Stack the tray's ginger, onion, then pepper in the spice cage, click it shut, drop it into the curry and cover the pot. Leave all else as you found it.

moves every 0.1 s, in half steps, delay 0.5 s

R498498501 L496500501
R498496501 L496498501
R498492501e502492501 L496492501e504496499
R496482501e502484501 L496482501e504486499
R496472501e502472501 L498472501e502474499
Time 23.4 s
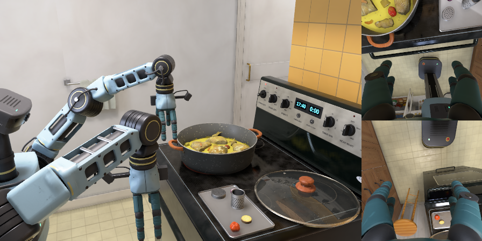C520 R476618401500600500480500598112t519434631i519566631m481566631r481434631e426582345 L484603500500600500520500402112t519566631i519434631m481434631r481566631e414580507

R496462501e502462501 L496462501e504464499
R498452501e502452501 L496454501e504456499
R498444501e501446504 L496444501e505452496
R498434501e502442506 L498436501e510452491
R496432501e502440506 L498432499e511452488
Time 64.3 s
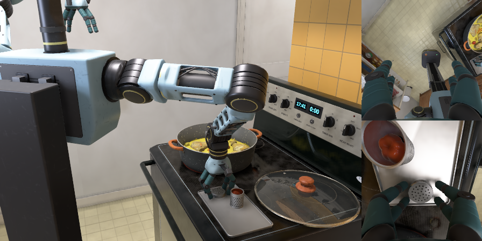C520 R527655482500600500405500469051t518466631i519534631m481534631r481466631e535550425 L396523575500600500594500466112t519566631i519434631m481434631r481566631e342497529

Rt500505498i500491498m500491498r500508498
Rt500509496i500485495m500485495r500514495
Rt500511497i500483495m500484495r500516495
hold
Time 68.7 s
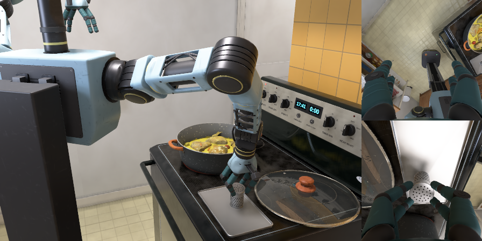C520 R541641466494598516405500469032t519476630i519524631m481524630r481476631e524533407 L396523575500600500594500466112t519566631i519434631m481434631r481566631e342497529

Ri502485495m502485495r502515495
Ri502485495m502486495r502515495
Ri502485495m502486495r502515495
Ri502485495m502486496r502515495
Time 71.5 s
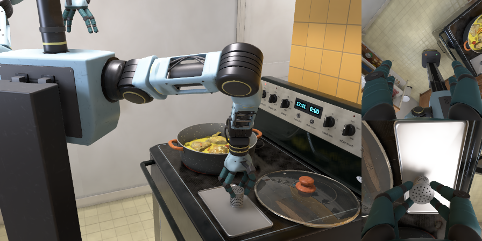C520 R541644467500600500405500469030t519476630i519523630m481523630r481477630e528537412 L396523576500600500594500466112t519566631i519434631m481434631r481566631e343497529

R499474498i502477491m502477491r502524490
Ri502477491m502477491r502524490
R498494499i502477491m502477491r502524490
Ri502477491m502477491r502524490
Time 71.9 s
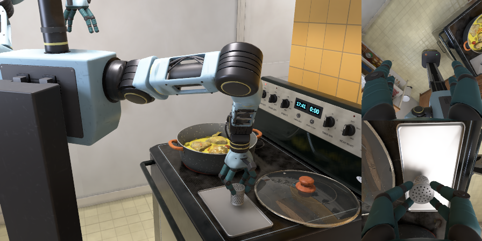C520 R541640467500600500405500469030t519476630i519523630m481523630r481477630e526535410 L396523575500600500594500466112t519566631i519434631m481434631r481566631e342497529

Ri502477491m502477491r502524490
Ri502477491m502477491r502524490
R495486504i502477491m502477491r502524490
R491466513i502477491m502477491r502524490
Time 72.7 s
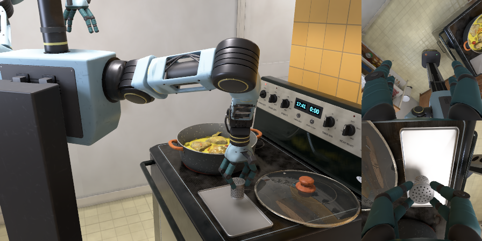C520 R541636467500600500405500469030t519476630i519523630m481523630r481477630e525534409 L396523575500600500594500466112t519566631i519434631m481434631r481566631e342497529

R464416585i502477491m502477491r502524490
R457440602i502477491m502477491r502524490
R452466614i502477491m502477491r502524490
R448484621i502477491m502477491r502524490
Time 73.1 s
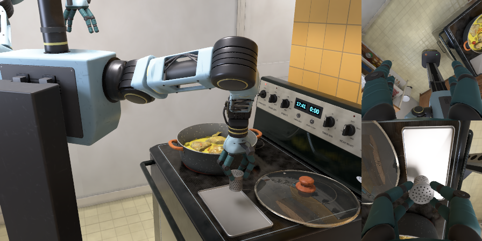C520 R539624472500600500405500469030t519476630i519523630m481523630r481477630e524532407 L396523575500600500594500466112t519566631i519434631m481434631r481566631e342497529

R446494624i503477491m502477491r502524490
R446498624i503477491m503477491r503524490
R446498624i503477491m503477491r503524490
R446498624i503477491m503477491r503524490e518576632
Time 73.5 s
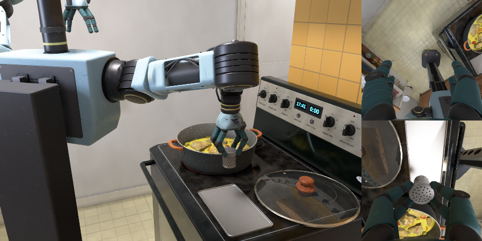C520 R534614485500600499405500469030t519476630i519523630m481523630r481477630e530537414 L396523575500600500594500466112t519566631i519434631m481434631r481566631e342497529

R446498622i503477491m503477491r503524490
R446498624i503477491m503477491r503524490
R446498624i503477491m503477491r503524490
R446498624i503477491m503477491r503524490
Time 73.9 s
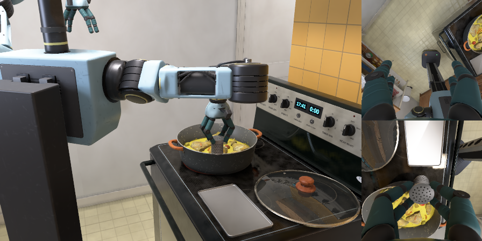C520 R526613505500600499405500469030t519476630i519523630m481523630r481477630e538552433 L396523576500600500594500466112t519566631i519434631m481434631r481566631e342497529

R449498617i503477491m503477491r503524490
R452498608i503477491m503477491r503524490
R458498593i503477491m503477491r503524490
R467498574i503477491m503477491r503524490
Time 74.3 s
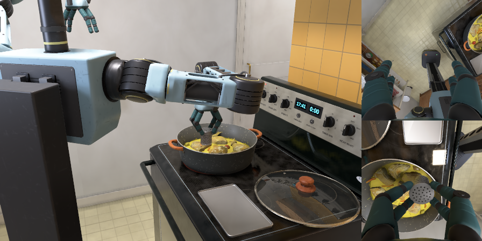C520 R518612525500600499405499469030t519476630i519523630m481523630r481477630e537562455 L396523575500600500594500466112t519566631i519434631m481434631r481566631e342497529

R476498553i503477491m503477491r503524490
Ri503477491m503477491r503524490
Ri503477491m503477491r503524490
Ri503477491m503477491r503524490
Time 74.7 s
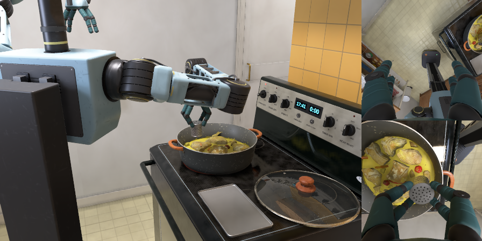C520 R510612545499600499405499469030t519476630i519523630m481523630r481477630e531566474 L396523576500600500594500466112t519566631i519434631m481434631r481566631e342497529

Ri503477491m503477491r503524490
Ri503477491m503477491r503524490
Ri503477491m503477491r503524490
Ri503477491m503477491r503524490
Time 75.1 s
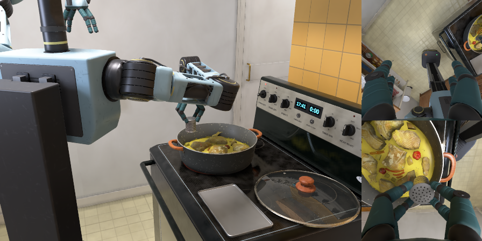C520 R506612553500600499405500469030t519476630i519523630m481523630r481477630e528567481 L396523576500600500594500466112t519566631i519434631m481434631r481566631e342497529

R504504493499500502500i503477491m503477491r503524490
R516516483496500507500i503477491m503477491r503524490
R531532470492500515500i503477491m503477491r503524490
R543548461490502522500i503477491m503477491r503524490
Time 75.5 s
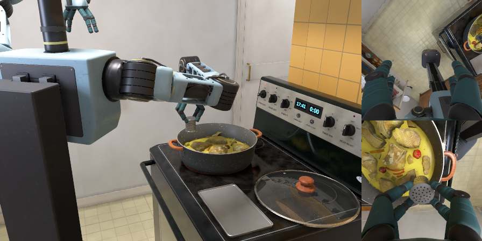C520 R506612553500600500405500469030t519476630i519523630m481523630r481477630e528567480 L396523575500600500594500466112t519566631i519434631m481434631r481566631e342497529

R545564460486502525500i503477491m503477491r503524490
R539574470487500527500i503477491m503477491r503524490
R527576484486500525500i503477491m503477491r503524490
R515570496489500520500i503477491m503477491r503524490
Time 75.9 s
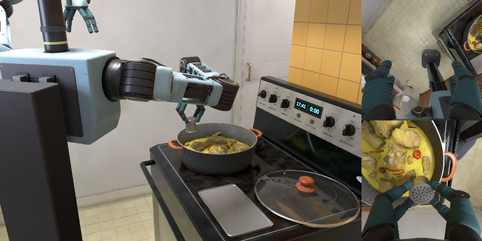C520 R507614552498600498405497469030t519476630i519523630m481523630r481477630e528567479 L396523576500600500594500466112t519566631i519434631m481434631r481566631e342497529

R506558498491500513500i503477491m503477491r503524490
R504544499i503477491m503477491r503524490
R502532499499500502500i503477491m503477491r503524490
R504524501i503477491m503477491r503524490
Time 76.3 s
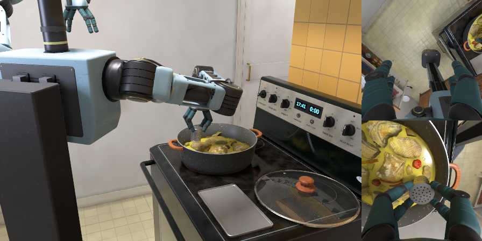C520 R515626547482598490407480470030t519476630i519523630m481523630r481477630e529571475 L396523575500600500594500466112t519566631i519434631m481434631r481566631e342497529

R506518500502500499500i503477491m503477491r503524490
R505514503503500495500i503477491m503477491r503524490
R502514501505500490500i503477491m503477491r503524490
R498514499510500485500i503477491m503477491r503524490
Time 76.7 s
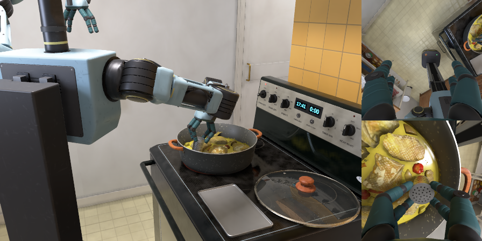C520 R516634547476596486408473471030t519476630i519523630m481523630r481477630e527574478 L396523576500600500594500466112t519566631i519434631m481434631r481566631e342497529

R494510495510500485500i503477491m503477491r503524490
R494506493i503477491m503477491r503524490
R496502495i503477491m503477491r503524490
Ri503477491m503477491r503524490
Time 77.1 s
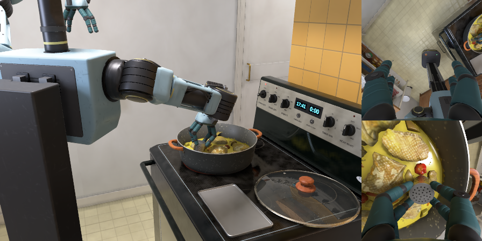C520 R517638547477597487408475471030t519476630i519523630m481523630r481477630e526574478 L396523575500600500594500466112t519566631i519434631m481434631r481566631e342497529

Ri503477491m503477491r503524490
Ri503477491m503477491r503524490
Ri504477491m504477491r503524490
Ri504477491m504477491r503524490
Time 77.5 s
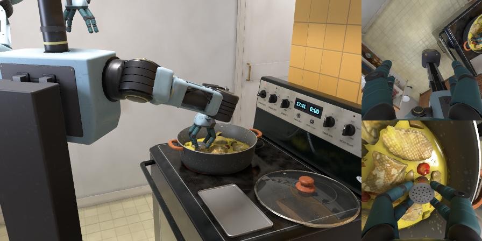C520 R516639547484598491406482470030t519476630i519523630m481523630r481477630e527575475 L396523575500600500594500466112t519566631i519434631m481434631r481566631e342497529

R497498497501500498500i504477491m504477491r504524490
R493504496505500490500i504477491m504477491r504524490
R488510493510500483500i504477491m504477491r504524490
R485516490510500478500i504477491m504477491r504524490
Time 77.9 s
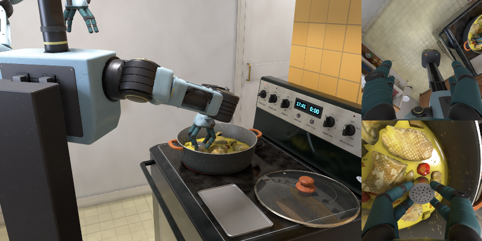C520 R516639547484598491406482470030t519476630i519523630m481523630r481477630e527575475 L396523576500600500594500466112t519566631i519434631m481434631r481566631e342497529

R485518490511500480500i504477491m504477491r504524490
R487518491510500483500i504477491m504477491r504524490
R490516495i504477491m504477491r504524490
R494510495504500493500i504477491m504477491r504524490
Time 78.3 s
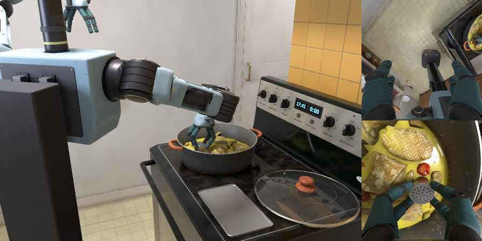C520 R516640547487599493406485470030t519476630i519523630m481523630r481477630e528575474 L396523576500600500594500466112t519566631i519434631m481434631r481566631e342497529

Ri504477491m504477491r504524490
Ri504477491m504477491r504524490
Ri504477491m504477491r504524490
Ri504477491m504477491r504524490
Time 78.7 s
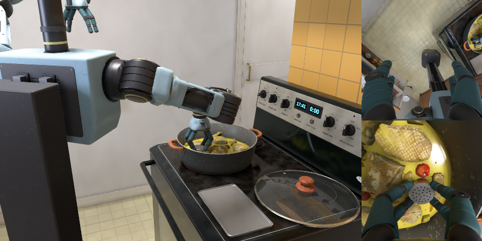C520 R514643546498600499405498469030t519476630i519523630m481523630r481477630e528576472 L396523575500600500594500466112t519566631i519434631m481434631r481566631e342497529

Ri504477491m504477491r504524490
Ri504477491m504477491r504524490
Ri504477491m504477491r504524490
Ri504477491m504477491r504524490
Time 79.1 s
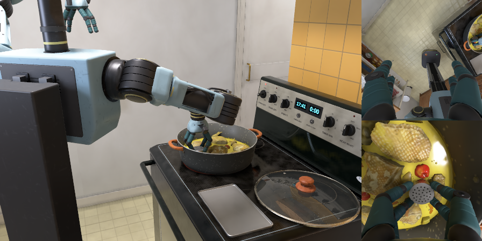C520 R514644546500600500405500469030t519476630i519523630m481523630r481477630e529576471 L396523575500600500594500466112t519566631i519434631m481434631r481566631e342497529

Ri504477491m504477491r504524490
Ri504477491m504477491r504524490
Ri504477491m504477491r504524490
Ri504477491m504477491r504524490
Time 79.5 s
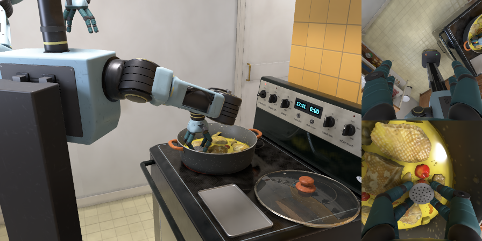C520 R514644546500600500405500469030t519476630i519523630m481523630r481477630e529576471 L396523575500600500594500466112t519566631i519434631m481434631r481566631e342497529

Ri504477491m504477491r504524490
Ri504477491m504477491r504524490
Rt499510497i503483494m503483494r503517494
Rt500503500i501495499m501495499r501505499
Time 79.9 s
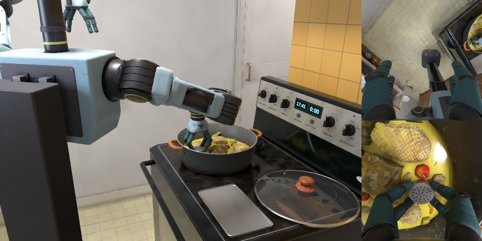C520 R514644546500600500405500469030t519476630i519523630m481523630r481477630e529576471 L396523575500600500594500466112t519566631i519434631m481434631r481566631e342497529

Rt500499500i500501500m500501500r500499500
Rt500497500i500503500m500503500r500497500
Rt500495500i500504500m500505500r500496500
hold
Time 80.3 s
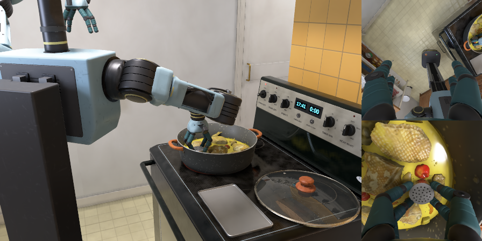C520 R514644546500600500405500469030t519476630i519523630m481523630r481477630e529576471 L396523575500600500594500466112t519566631i519434631m481434631r481566631e342497529

Rm500502500r500498500
Ri500502500m500501500r500498500
Rt500499500i500502500m500502500r500498500
Ri500502500
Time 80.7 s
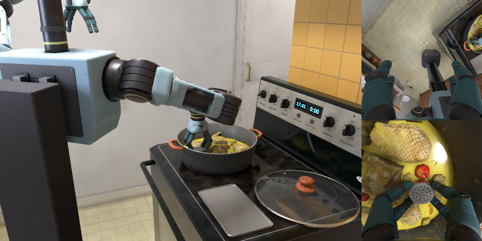C520 R514644546500600500405500469036t519474631i519526631m481526630r481474630e528576471 L396523576500600500594500466112t519566631i519434631m481434631r481566631e342497529

Rm500502501r500498501
hold
Ri500501501
Rt500499500
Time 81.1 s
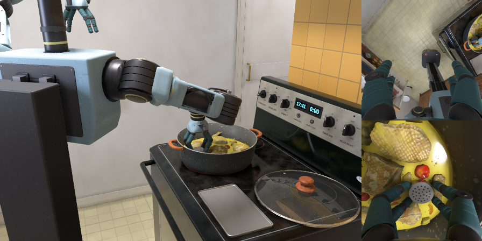C520 R514644546500600500405500469042t519470631i519529631m481529630r481471630e528576471 L396523575500600500594500466112t519566631i519434631m481434631r481566631e342497529

hold
hold
hold
R499500498
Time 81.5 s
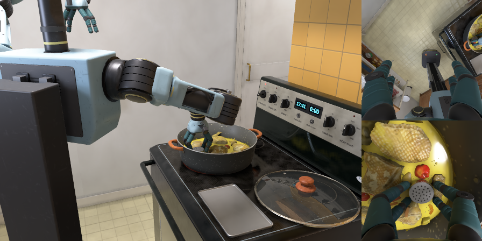C520 R514644546500600500405500469044t519470631i519530631m481531631r481469631e528576471 L396523575500600500594500466112t519566631i519434631m481434631r481566631e342497529

hold
hold
hold
R499486496t500495501i500505500m500505500r500495500
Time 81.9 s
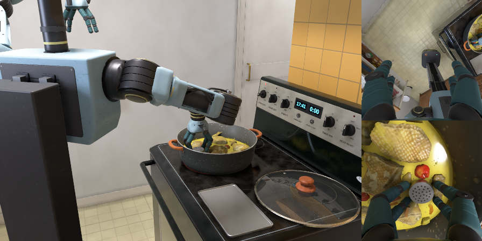C520 R514644546500600500405500469045t519469631i519531631m481531631r481469631e528576471 L396523575500600500594500466112t519566631i519434631m481434631r481566631e342497529

R499472496
R499458498t500496500
R499448498
R499428498
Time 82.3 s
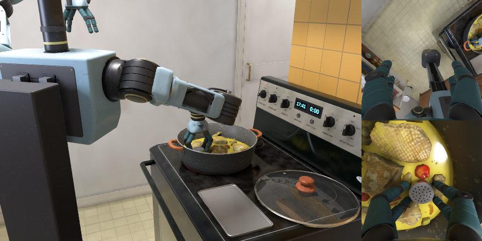C520 R514644546500600500405500469045t519469631i519531631m481531631r481469631e528576471 L396523575500600500594500466112t519566631i519434631m481434631r481566631e342497529

R505408494
R525404478500502500500
R550416458500504500500
R580446437500510500500
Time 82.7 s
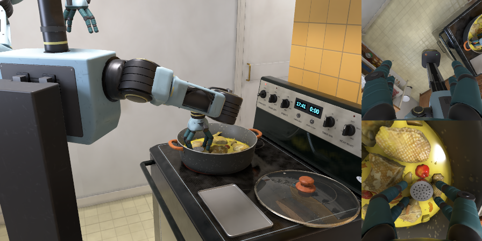C520 R514640545500600500405500469054t519464631i519535631m481535631r481465631e529574471 L396523575500600500594500466112t519566631i519434631m481434631r481566631e342497529

R597474424498514501500
R607494415498520501500
R608500414498520501500
R608502414500522500500
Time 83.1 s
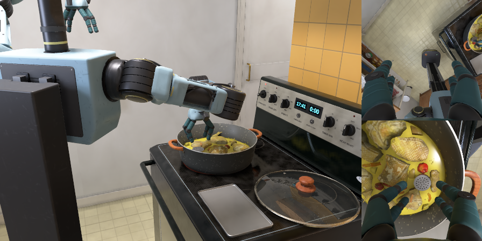C520 R516626544500600500405500470055t519464631i519536631m481536631r481464631e533569467 L396523576500600500594500466112t519566631i519434631m481434631r481566631e342497529

R608502414500522500500
R608504414499522498500
R608502414499522498500
R608504414499522498500
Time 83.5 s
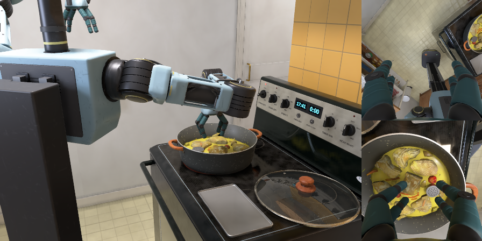C520 R534622531500600500402500479055t519464631i519536631m481536631r481464631e537564454 L396523575500600500594500466112t519566631i519434631m481434631r481566631e342497529

R608502414500522500500
R608502414500522500500
R608502414500522500500
R608502414499522498500
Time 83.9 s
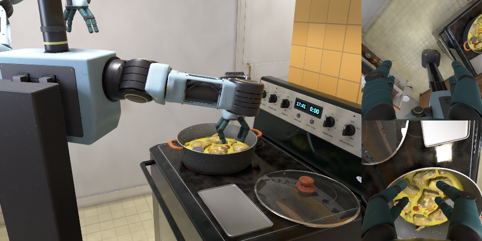C520 R552623517500600500400500491055t519464631i519536631m481536631r481464631e538558442 L396523575500600500594500466112t519566631i519434631m481434631r481566631e342497529

R607504415499522498500
R606504413498522499500
R605502415499522498500
R600502421499520498500
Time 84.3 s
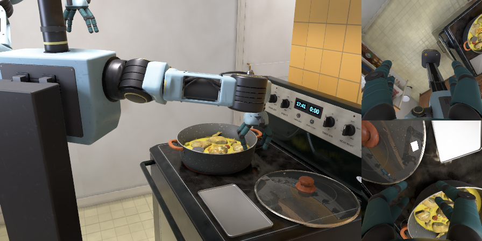C520 R570623503499600501400499504055t519464631i519536631m481536631r481464631e538554435 L396523575500600500594500466112t519566631i519434631m481434631r481566631e342497529

R590506428499518498500
R567514445
R545522462
R522518481
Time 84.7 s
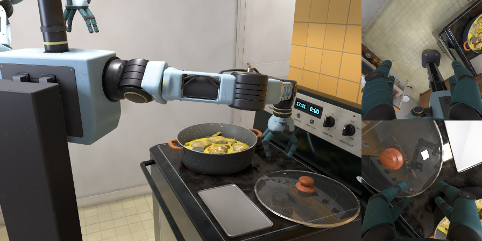C520 R586624491499600500401499515055t519464631i519536631m481536631r481464631e538554434 L396523575500600500594500466112t519566631i519434631m481434631r481566631e342497529

R508510491
hold
hold
hold
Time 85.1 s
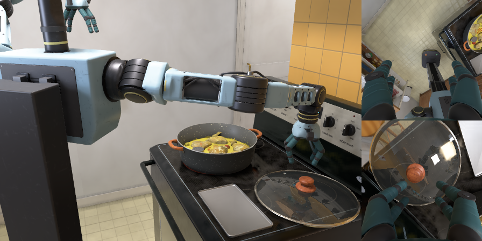C520 R600626480499600501403499523055t519464631i519536631m481536631r481464631e538557438 L396523575500600500594500466112t519566631i519434631m481434631r481566631e342497529

hold
hold
hold
R494496500
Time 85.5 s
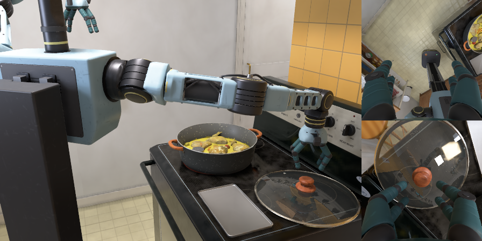C520 R602628479499600500403499524055t519464631i519536631m481536631r481464631e538558439 L396523575500600500594500466112t519566631i519434631m481434631r481566631e342497529

hold
hold
hold
R498498499
